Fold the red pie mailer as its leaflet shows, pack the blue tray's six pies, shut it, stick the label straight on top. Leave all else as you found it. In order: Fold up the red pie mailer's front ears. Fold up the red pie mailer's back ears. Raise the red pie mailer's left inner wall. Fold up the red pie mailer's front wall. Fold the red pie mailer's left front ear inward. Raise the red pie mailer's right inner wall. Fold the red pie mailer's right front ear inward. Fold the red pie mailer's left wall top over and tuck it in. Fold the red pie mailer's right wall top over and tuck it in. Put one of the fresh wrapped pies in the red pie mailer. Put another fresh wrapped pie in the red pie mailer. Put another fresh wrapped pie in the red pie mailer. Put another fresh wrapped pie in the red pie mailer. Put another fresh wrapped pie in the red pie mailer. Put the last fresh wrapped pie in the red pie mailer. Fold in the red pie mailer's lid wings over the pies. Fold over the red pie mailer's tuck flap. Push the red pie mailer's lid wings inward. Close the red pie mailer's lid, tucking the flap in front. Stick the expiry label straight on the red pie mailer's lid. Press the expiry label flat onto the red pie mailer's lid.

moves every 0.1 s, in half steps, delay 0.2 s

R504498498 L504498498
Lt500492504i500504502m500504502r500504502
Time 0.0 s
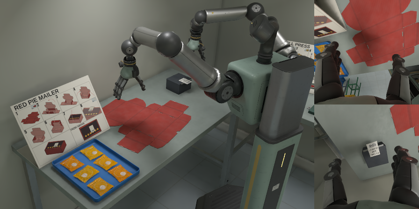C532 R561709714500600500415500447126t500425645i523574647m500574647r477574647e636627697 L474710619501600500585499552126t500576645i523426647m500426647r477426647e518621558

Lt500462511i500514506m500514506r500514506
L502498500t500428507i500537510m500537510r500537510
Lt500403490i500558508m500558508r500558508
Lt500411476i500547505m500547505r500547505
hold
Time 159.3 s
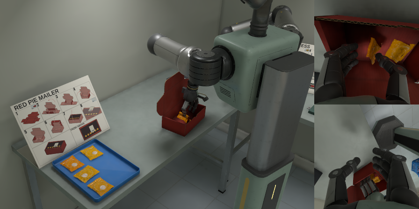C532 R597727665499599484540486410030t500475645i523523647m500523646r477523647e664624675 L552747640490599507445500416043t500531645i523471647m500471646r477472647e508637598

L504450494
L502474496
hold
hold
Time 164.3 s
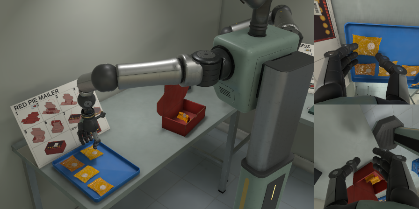C532 R596727665499599484540486410030t500475645i523523647m500523646r477523647e664624676 L433744560500600500571500430043t500531645i523471647m500471646r477472647e463631504

hold
hold
L502526498500504500500
L500552500500506500500
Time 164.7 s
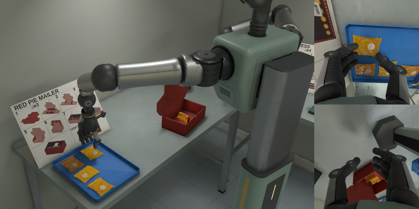C532 R596727665499599484540486410030t500475645i523523647m500523646r477523647e664624676 L433744561500600500571500430043t500531645i523471647m500471646r477472647e463631504

L500552500500506500500
L500534500
L502522498
L504514498
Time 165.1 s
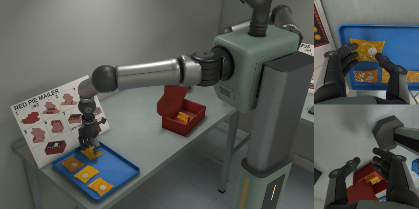C532 R596727665499599484540486410030t500475645i523523647m500523646r477523647e664624676 L433753561500600500569500427043t500531645i523471647m500471646r477472647e463635508

L502506498
Lm500500501r500499500
hold
hold
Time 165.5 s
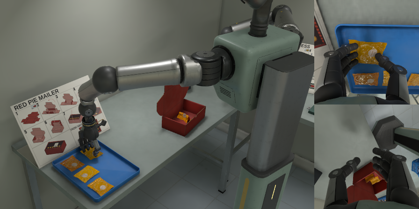C532 R597727665499599484540486410030t500475645i523523647m500523646r477523647e664624676 L433756561500600501568501427042t500530645i523471647m500471646r477472647e463636509

Lr500498500
Lt500497500i500503500m500503500r500503500
Lt500496500i500505500m500505500r500504500
L502502498
Lt500496500i500505500m500505500r500504500
Lt500496500i500505500m500505500r500504500
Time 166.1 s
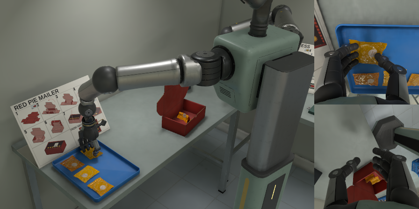C532 R596727665499599484540486410030t500475645i523523647m500523646r477523647e664624676 L433756561500600501568501427038t500529645i523473647m500473647r477473646e463636510

Lt500496500i500505500m500505500r500504500
L504502494t500496500i500505500m500505500r500504500
Lt500496500i500505500m500505500r500504500
Lt500496500i500505500m500505500r500505500
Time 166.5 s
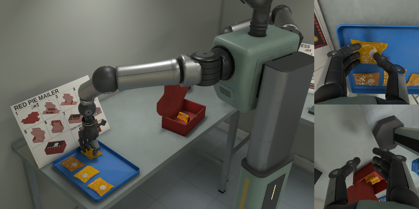C532 R596727665499599484540486410030t500475645i523523647m500523646r477523647e664624676 L433756561500600501568501427032t500526645i523477647m500476647r477477646e463636510

L502502496t500496500i500506500m500505500
Lt500496500i500506500m500505500r500505500
Lt500495500i500506500m500505500r500505500
L502502496i500506500m500505500r500505500
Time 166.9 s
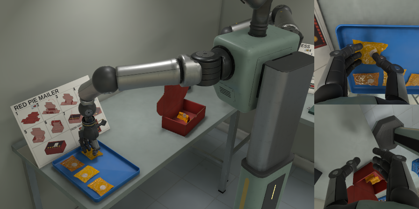C532 R596727665499599484540486410030t500475645i523523647m500523646r477523647e664624676 L433755561500600501568501427024t500523645i523482647m500481647r477481647e463636509

Lt500495500i500507499m500506500r500505500
Lt500495500i500507499m500506500r500505500
Lt500494500i500507500m500506500r500506500
Lt500499500i500506500m500506500r500506500
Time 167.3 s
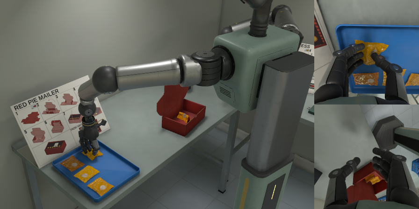C532 R596727665499599484540486410030t500475645i523523647m500523646r477523647e664624676 L433755561500600501568500427019t500521645i523486647m500485647r477485647e463636509

L500502498i500506500m500506500r500506500
Li500507499m500507499r500506499
Lt500500499i500506499m500507499r500506499
Li500505499m500506499r500506499
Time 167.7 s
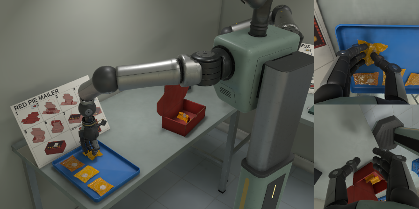C532 R596727665499599484540486410030t500475645i523523647m500523646r477523647e664624676 L433755561500600500568500427011t500520646i523494647m500491647r477491647e463636510

Lm500505500r500505500
L502500498t500495499m500501499r500500499
Lt500491497i500503498m500502498r500501498
L502502498t500487496i500505498m500504498r500503498
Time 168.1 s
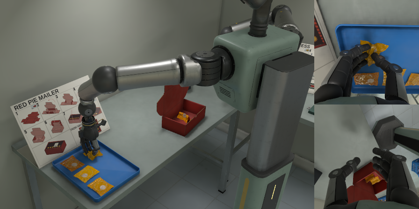C532 R596727665499599484540486410030t500475645i523523647m500523646r477523647e664624676 L433755561500600500568500427006t500521645i523499647m500497647r477497647e463636510

Li500505498m500504498
Lr500503499
Lt500491497
L500502498r500502499
